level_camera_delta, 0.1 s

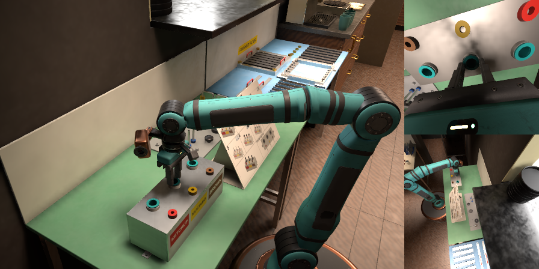R -71 709 835, 0 100 0, -50 0 -87, 34. Base. Camera 1666, 2 54 84, 100 -3 0

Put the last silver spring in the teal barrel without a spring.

R498477509500498500500 B500500500
